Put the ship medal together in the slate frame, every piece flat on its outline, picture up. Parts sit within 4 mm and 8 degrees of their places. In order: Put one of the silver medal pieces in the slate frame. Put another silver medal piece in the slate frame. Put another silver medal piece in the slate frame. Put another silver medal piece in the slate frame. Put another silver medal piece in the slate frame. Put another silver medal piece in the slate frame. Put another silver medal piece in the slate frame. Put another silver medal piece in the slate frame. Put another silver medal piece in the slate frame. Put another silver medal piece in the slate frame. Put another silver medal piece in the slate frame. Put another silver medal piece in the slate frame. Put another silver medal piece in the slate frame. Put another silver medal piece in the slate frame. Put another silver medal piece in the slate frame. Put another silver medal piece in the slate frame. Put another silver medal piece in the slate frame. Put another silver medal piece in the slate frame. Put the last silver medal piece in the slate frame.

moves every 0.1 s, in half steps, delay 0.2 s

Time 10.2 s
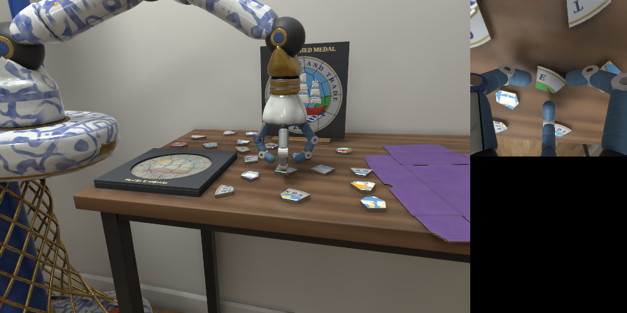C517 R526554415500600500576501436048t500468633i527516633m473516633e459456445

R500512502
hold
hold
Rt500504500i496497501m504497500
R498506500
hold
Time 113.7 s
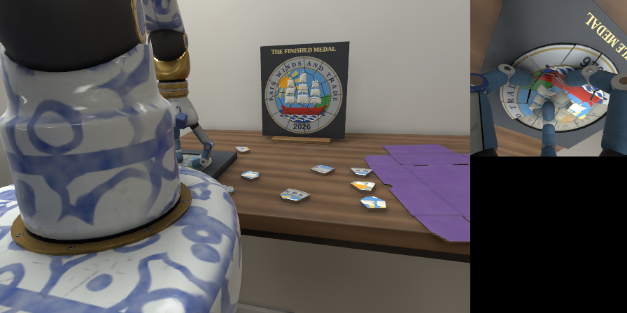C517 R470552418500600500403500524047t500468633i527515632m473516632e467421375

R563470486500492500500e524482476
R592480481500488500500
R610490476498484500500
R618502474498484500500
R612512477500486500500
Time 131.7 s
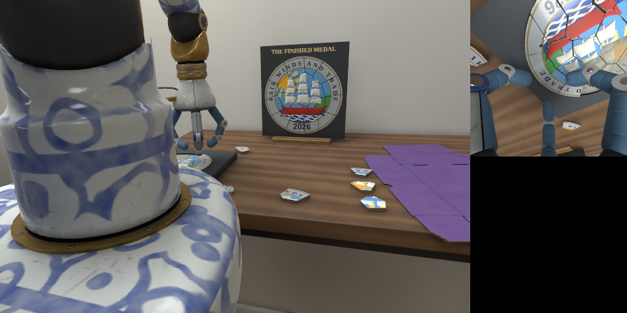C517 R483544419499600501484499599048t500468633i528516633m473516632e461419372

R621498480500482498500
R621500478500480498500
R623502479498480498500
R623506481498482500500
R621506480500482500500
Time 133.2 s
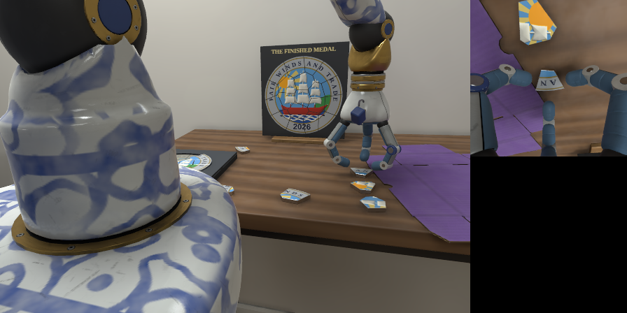C517 R563552407500600500448500586048t500468633i528516633m473516632e510436376

R502514502500492500500
R503526505500488500500
R504530503500490500500
R502522502
R500514500
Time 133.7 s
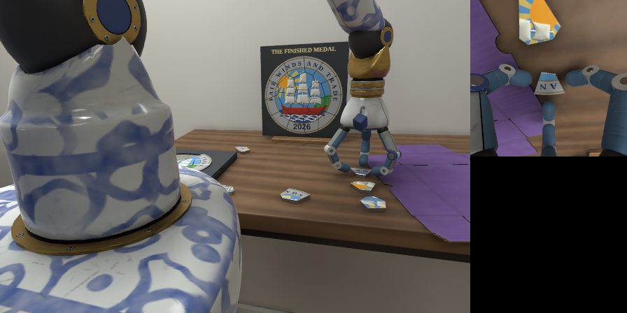C517 R563555407500600500444500583048t500468633i528516633m473516632e511438377

Rt500499501
Rt500504501i496497500m504497500
hold
Ri496498500
Rt500504501i496498500m504498500
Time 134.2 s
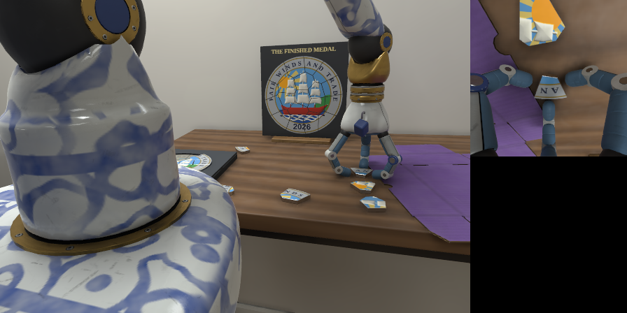C517 R563557407501600499443501582044t500470631i526515632m474515632e512439378

Rt500505501i496498500m504498500
Ri496498500m504498500
Ri496498500m504498500
Rt500503501i500501501m504498501
Rt500503501m499501501
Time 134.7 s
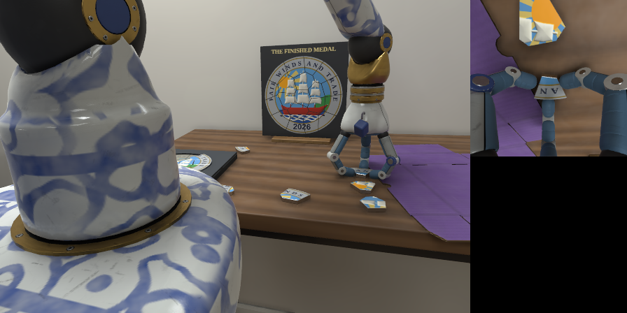C517 R563557407500600499443501582032t500475632i521511632m480511632e512439378

Rt500503501
Rt500500499i498499499m502499499
Rt500502498i494497497m506497497
Rt500504497i491495495m510495495
hold
hold
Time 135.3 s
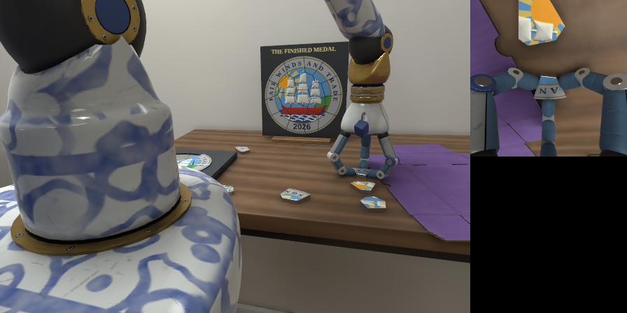C517 R563557407500600500443500582029t500477632i520511631m481510631e512439378

Ri492496497m507496497
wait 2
R500490500
R498476500
R491452503500502500500
R478438508500504500500
R443448523500504500500
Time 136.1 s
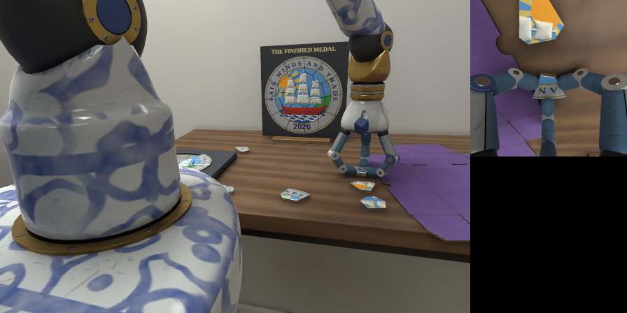C517 R563555407500600500443500582027t500478631i519510632m482509631e512438377

R407468535500504500500
R385480543500506500500e425468511
R381486542500508500500m509497496
R383490543500508500500
R383494543500508500500
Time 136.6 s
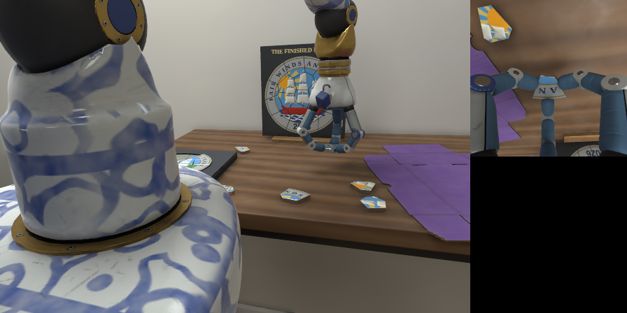C517 R546545414500600500446500584027t500478631i519510632m482509631e498428376

R383496545500508502500
R383498545500508502500
R383502543500508500500
R383504543500508500500e433504513
R381508544500508500500i492495495e433510515
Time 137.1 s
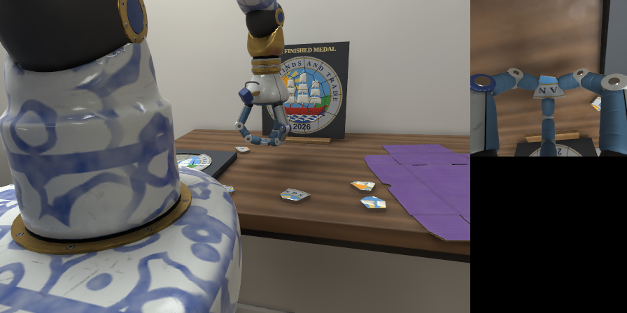C517 R515543425500600500453500588027t500478631i519510632m482510632e480424378

R383510545500506502500e436514515
R387510542502506502500
R398514537
R430524527500502500500
R465532512500502500500
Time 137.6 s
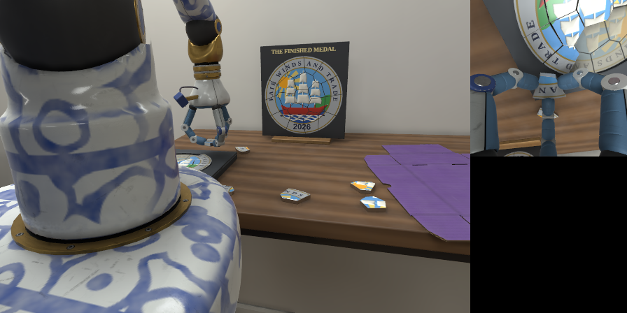C517 R484546436500600500459500591027t500477632i519510632m482509632e463427382

R489524504
R498508500
hold
hold
R502500500
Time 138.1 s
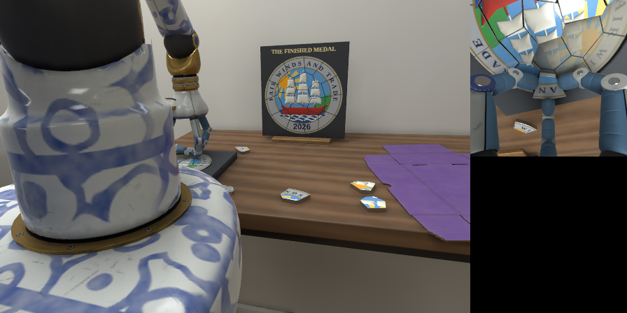C517 R474551440500600500460500592027t500477632i519510632m482509632e458431385

R504504501502500502500
hold
R502504500t500503499i494497497m506497497
Rt500501500i498499499m502499499
Rt500499500i501500500m499500500
Ri501501500m499501500
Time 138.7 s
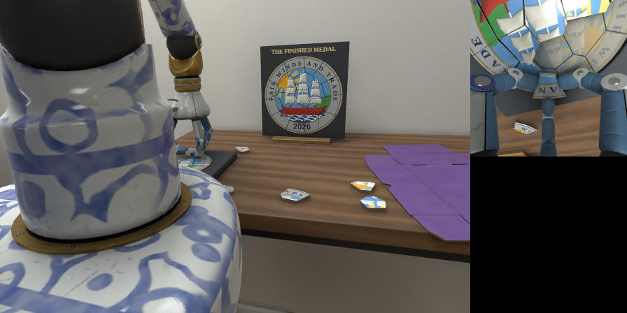C517 R474552440499600501460499592027t500477632i519510632m482509632e459431385

Rt500498500i501501500m499501500
Rt500497500i502501500m498502500
Rt500492500i507505500m492505500
Rm492505500
hold
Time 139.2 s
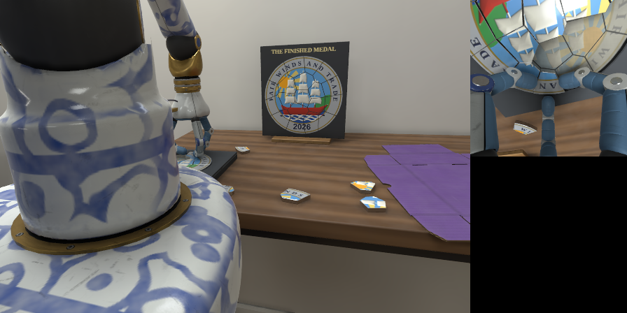C517 R474552440499600501460499592031t500475632i521511632m481511632e459431386

Rt500498501
Ri501501501
hold
hold
R502484498m500501501
R507470493
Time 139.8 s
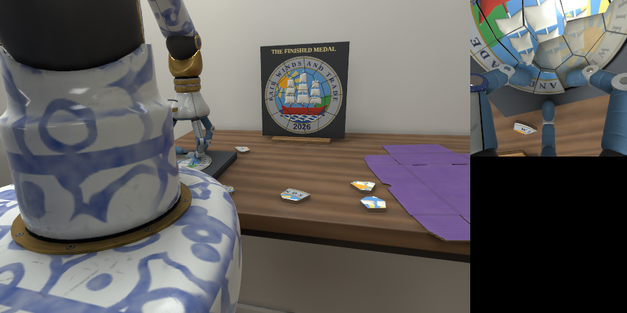C517 R474552440499600501460499592048t500468633i528516633m473515632e459431386

R529466474500506500500
R554472455500512500500
R578480434500516500500
R590486422498520500500
R595490417498522500500
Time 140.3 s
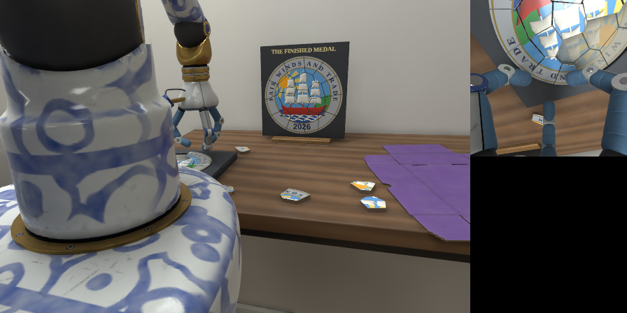C517 R482545434499600501465499594048t500468633i528516633m473516633e462426381

R595492417498524500500e537478472
R596494415498528500500
R595494417498528498500
R597498417498528498500
R595500417498528500500
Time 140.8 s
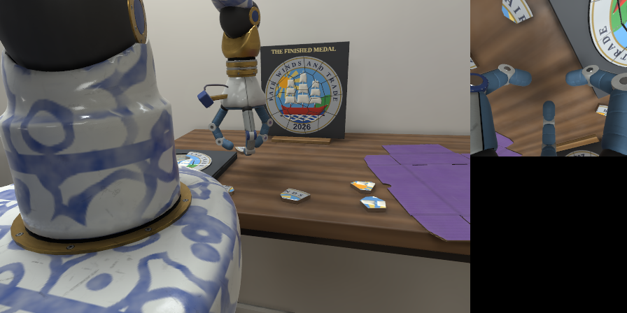C517 R507543412499600501486499599048t500468633i528516633m473516633e473419372

R595504417498528500500
R595504417498528500500
R595506417498526500500e552508493
R595508419500524498500e554512495
R595510419500522498500e560516492
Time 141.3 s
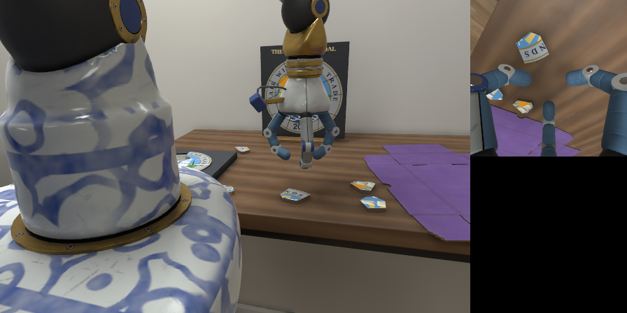C517 R532544390499600500511500599048t500468633i528516633m473516633e487417367

R590514422498520498500
R564528444498514500500
R534540469498508500500
R514530488
R505512497
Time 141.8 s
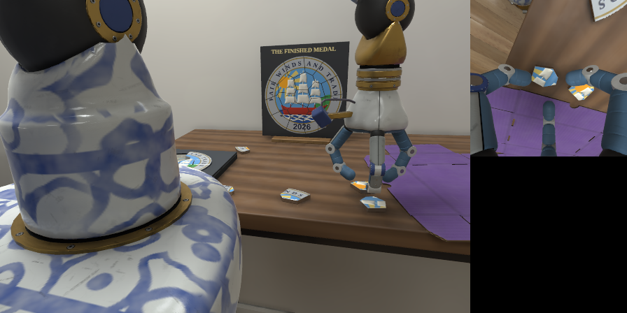C517 R554549372499600500528500596048t500468633i528516633m473516633e503422365

hold
hold
hold
R498514500500494500500
R496530499500488500500
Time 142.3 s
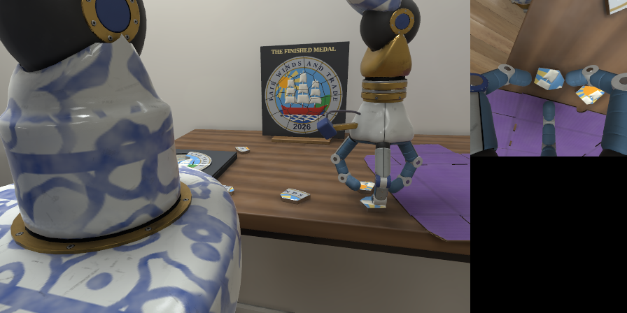C517 R555552372500600500528500596048t500468633i528516633m473516633e506425366

R498532500500490500500
R500524500
R500512500
hold
R498506498500500500500t500505499i495498500m504497500
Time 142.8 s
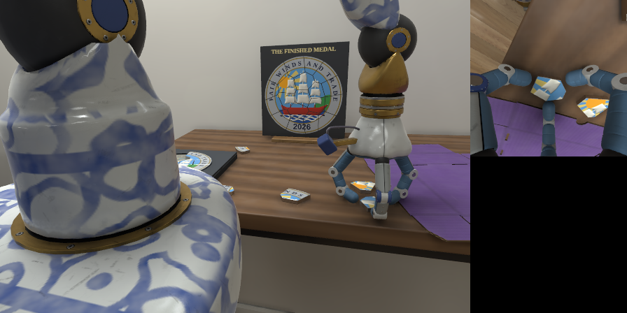C517 R554557372500600500523500597048t500468633i528516632m473516632e510427367

hold
Rt500504500
R500504500t500503501i496498501m504498501
Rt500505501i497498501m504498501
Rt500505500i497498501
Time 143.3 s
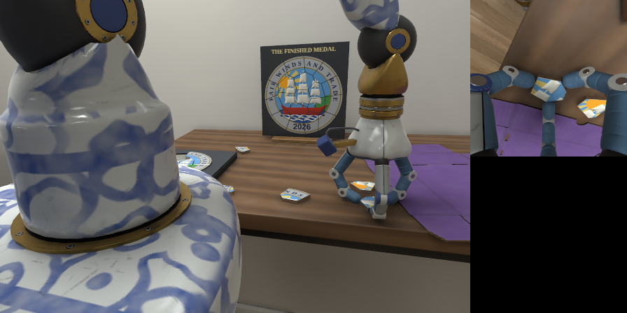C517 R554558372500600500523500597039t500472632i524514632m476514632e510427367

Rt500501499i498499499m502499499
Rt500502498i495497497m505497497
Rt500505496i491495495m508495495
Rt500506497m508495496
hold
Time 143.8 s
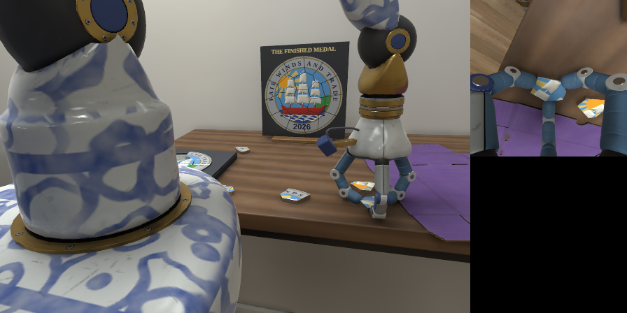C517 R554558372500600500523500597035t500474632i522513632m478513632e510427367

hold
R500490500
R498476500
R495452503500506500500
R484438511500516500500
R453446535500526500500
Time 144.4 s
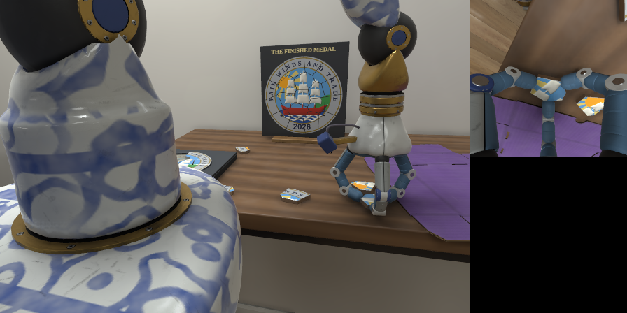C517 R554556372500600500523500597034t500475632i521513631m478512632e509426366

R421464557500536500500
R403480569500544500500
R400488572500548500500e413490524
R400492572500550500500
R398492574500552500500
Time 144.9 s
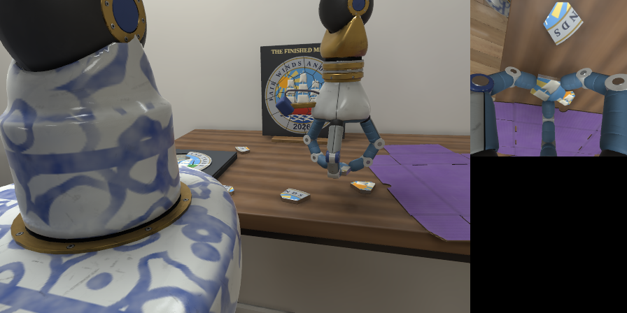C517 R540545382500600500547500588034t500475632i521513631m478512632e491418367

R398494572500556500500
R398496572502558500500
R398498574502556500500
R398500574502556500500
R398504572502556500500e416524518
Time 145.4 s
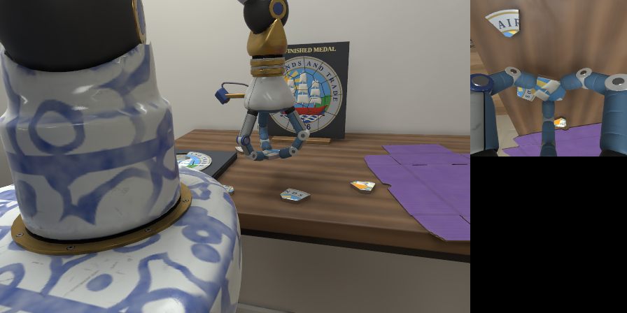C517 R513543401500600500583500557034t500475632i521513631m478512632e469418372

R400506572502554500500
R400506574502550500500
R400508574502546500500
R401510570502540500500i493495497m508496496
R410514564502534500500
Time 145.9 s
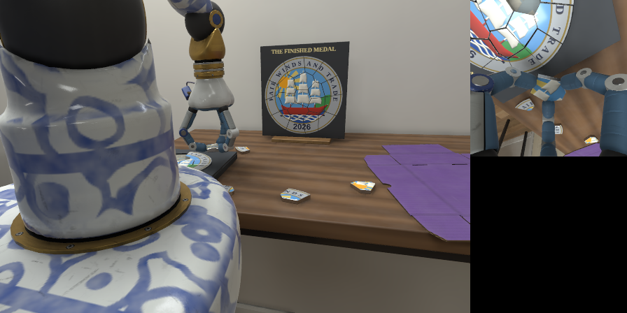C517 R486544419500600500599500512034t500475632i521513631m478512632e447425376

R440524542502524500500
R472532522
R495522507502504502500
R500508502
hold
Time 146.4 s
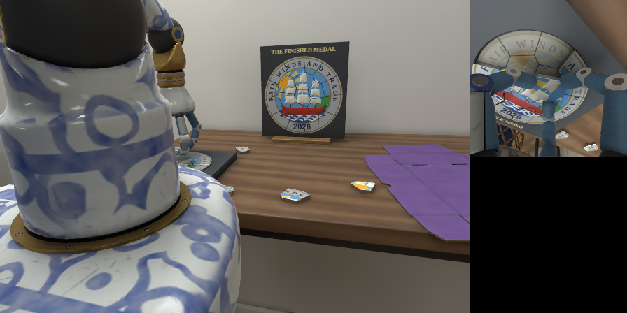C517 R467550433501600500599499486034t500475632i522513632m478513632e435434380

hold
R500502498
R501508494500502500500
R501508496
R500506498t500504498i494496497m506497497
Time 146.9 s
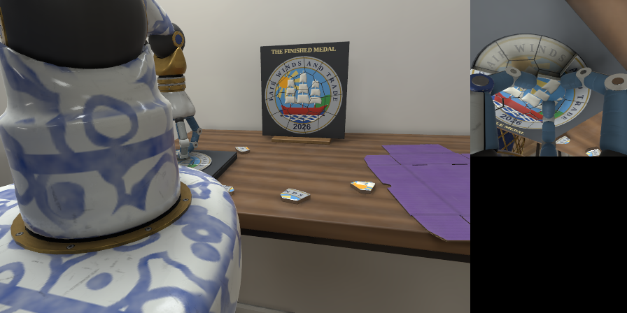C517 R467551433500600500599500485034t500475632i522513632m478513632e435435380

Rt500501499i498499499m502499499
Rt500499500i501500500m499500500
Rt500499500i501501500m499501500
Rt500498500i501501500m499501500
Rt500497500i503502500m497502500
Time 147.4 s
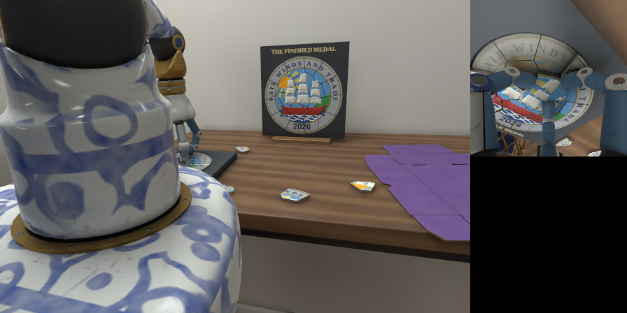C517 R467552432500600500599500484037t500473632i523513632m477513632e435435381

Rt500495500i505502500m495502500
Ri504502500
Rm497501501
Rm499501501
Rt500500501
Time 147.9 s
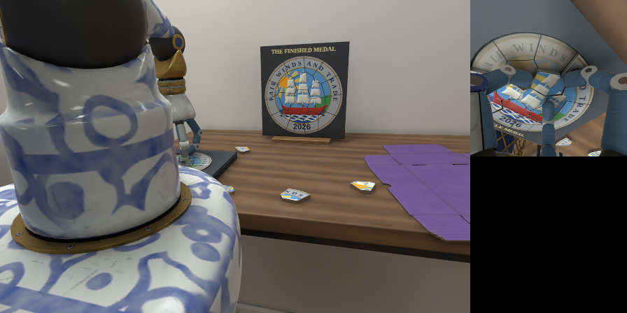C517 R467552432500600500599500484047t500468632i527516632m473515632e435435381

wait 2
R485496504493500507500
R471492505485500514500e500516514
R462490508481500517500e503520519
R464494506483500517500
R477504502488500510500
R492514499
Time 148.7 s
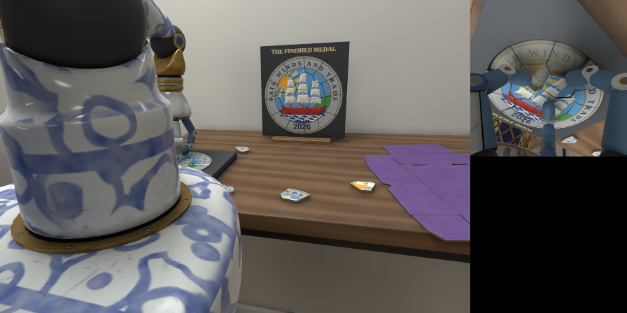C517 R462551433492599492599506484047t500468633i527516632m472516633e435438383

R499512494500500502500
R504506489
R504500490
hold
R500500502m499501501
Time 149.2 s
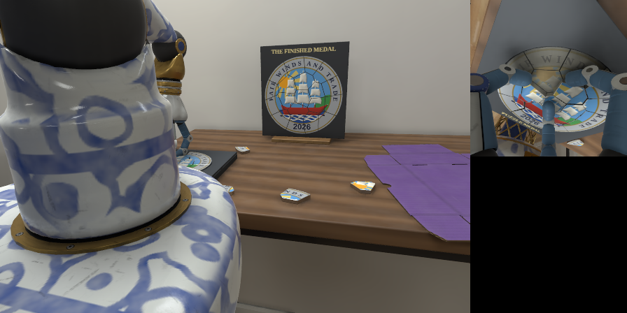C517 R459553432487598487598510484047t500468633i528516632m473516632e437440385

R499498506
R499498506
hold
hold
hold
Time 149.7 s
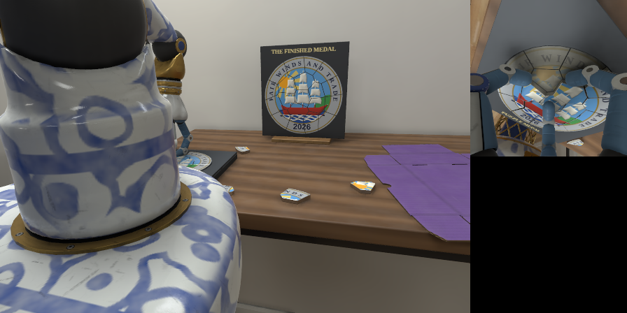C517 R459552432487598487598510484048t500468633i528516632m472516633e437440385

R502484500t500499501i501501502m499500501
R507468495
R531464475502498498500
R559470451503494496500
R584476433503492496500
R596482423503490494500e537458476
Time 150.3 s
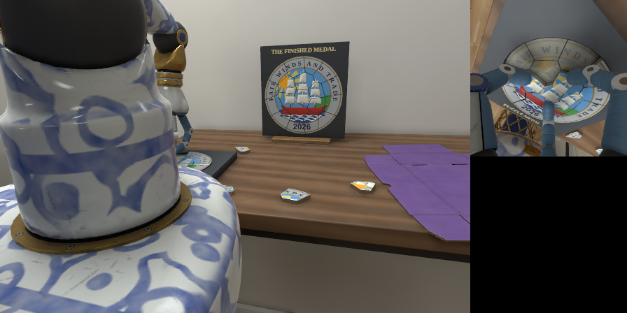C517 R462548430488598487598510485050t500468634i529517634m471516634e438436383

R601488420505490495500e541462477
R601492418505488493500e546464478
R604498416505488493500e554468481
R604500416507488493500e560472484
R604504416507488493500
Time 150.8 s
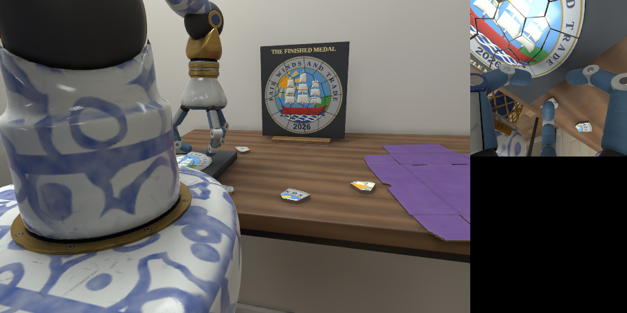C517 R486544412493599492600507494050t500468634i529517634m471516634e449425376

R603508418505488493500
R603512418505490495500
R596516423505492497500
R571530443503494496500
R540542466501496496500
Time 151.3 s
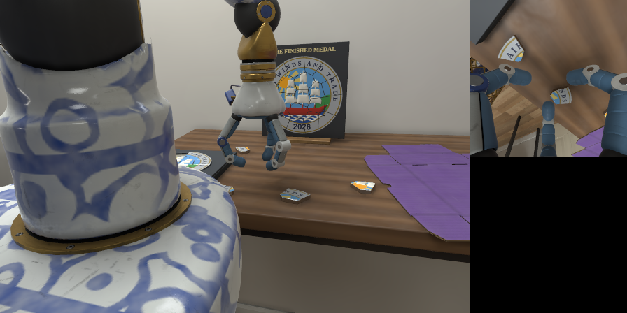C517 R513545391498600498600502504050t500468634i529517634m471516634e468419372

R517532487
hold
hold
hold
R502516502500504500500e506514515
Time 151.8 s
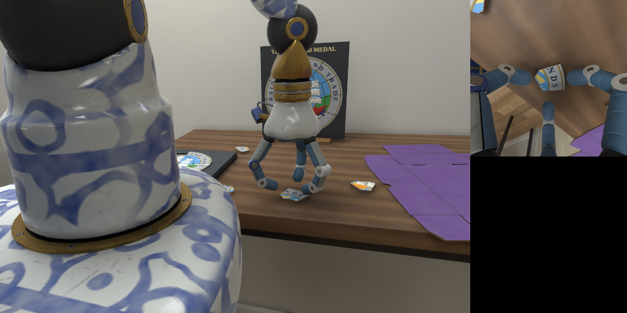C517 R524552383500600500600500507050t500468634i529517634m471516634e480421375

R504532503500506500500
R504534503
R502524500500502500500
R500512498
Rt500503499i497498499m502499499
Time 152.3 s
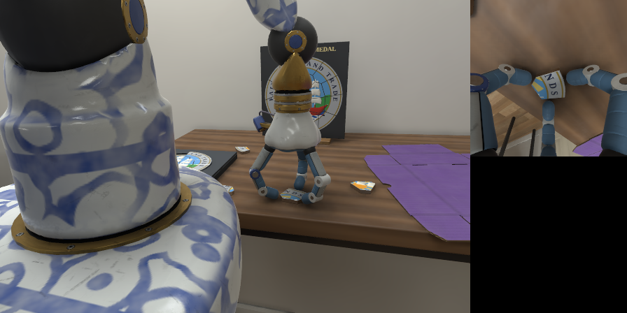C517 R524557383500600500600500505050t500468634i529517634m471516634e483425378

Rt500505499i495497499m505497499
Ri495497500
Rt500502500
Rt500496502i500500501m504498501
Rt500503500i499500500m501499500
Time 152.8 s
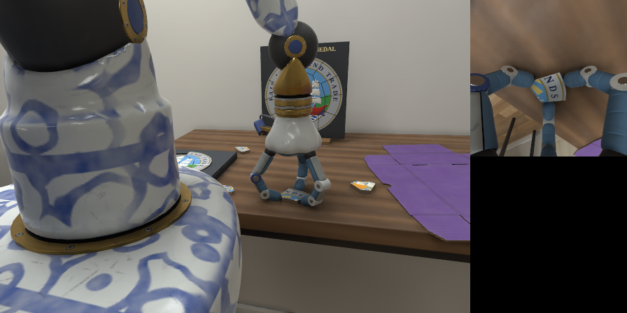C517 R524558383500600500600500504042t500472632i525515632m475515632e484425378

Rt500506498i495498498m504498498
Rt500509497i492496496m507496496
R500504500t500509497i491495496m508495496
Rt500507498
hold
Ri492494497
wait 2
R502490500
R500476502
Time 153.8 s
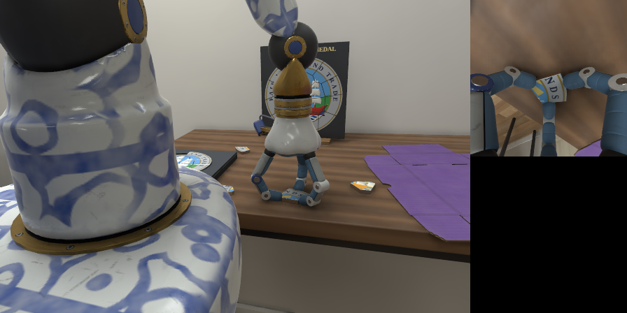C517 R524558383500600500600500504038t500474631i524514631m477514631e484425379

R495452507500496500500
R483434517500490500500
R456444543500482500500
R429466571500476500500
R414482589500472500500
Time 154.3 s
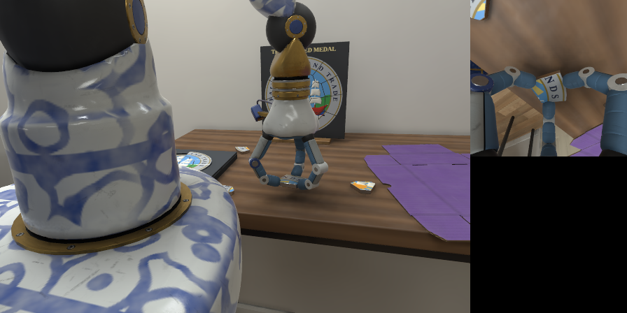C517 R523549385500600500600500507038t500474632i524514632m477514632e477420374

R409488592500470500500
R409492590500468500500e436512507
R407494590500468500500e441516512
R407498590502466500500e449520514
R409502592502466502500
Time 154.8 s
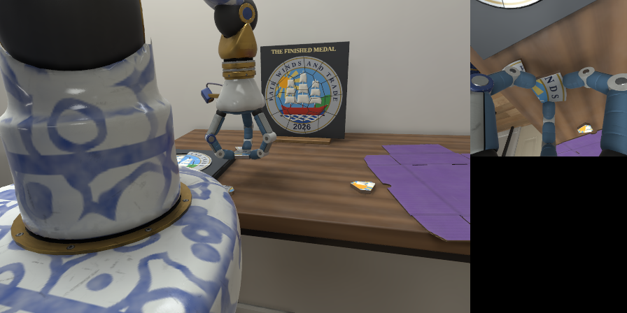C517 R501544406500600500595500532038t500474632i524514632m477514632e460420372

R409508590502468502500
R409510592502470500500
R412512588502474500500
R419516581502478502500
R446526554502486502500
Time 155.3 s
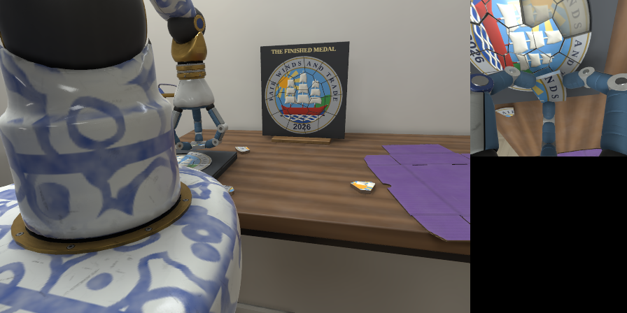C517 R477545429501600500582500558038t500474632i524514632m477514632e447427378

R473534528502492500500
R492524509
hold
hold
hold
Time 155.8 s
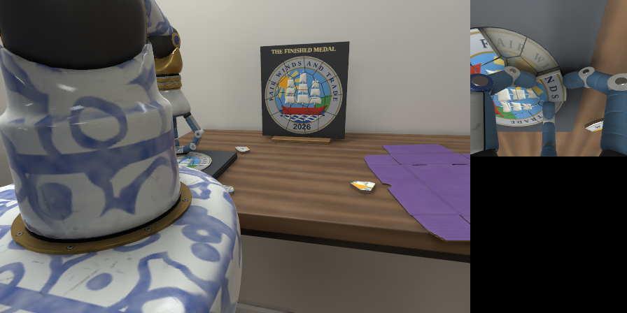C517 R464551441501600500574500567038t500474632i524514632m477514632e442435384

R504502499500500502500
R506506499
R504506499502500502500
R500504500t500506497i494495497m505497498
Rt500502499i498498499m502499499
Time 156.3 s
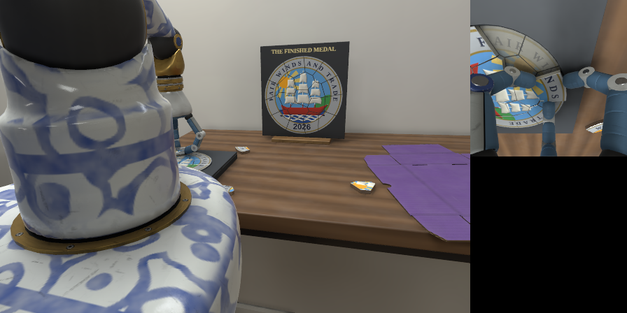C517 R465552441500600500574500567038t500474632i524514632m477514632e443435384

Rt500499500i501500500m499500500
Rt500498500i501501500m499500500
Rt500498500i501501500m498501500
Rt500496500i503502501m497502501
Rt500496500i502501500m497502500
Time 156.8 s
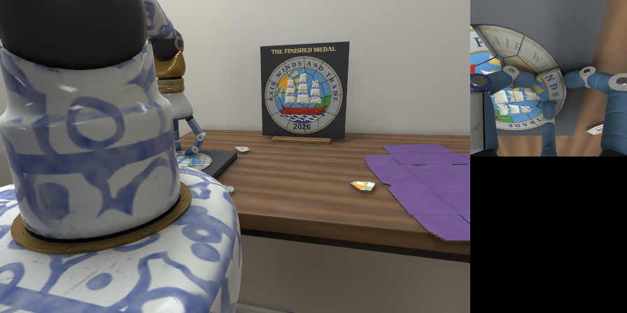C517 R465552441499600501574500567040t500473632i525515632m476514632e443435385

Ri502501500m498501500
Ri501500500
hold
hold
R502484498
R509470495498498500500
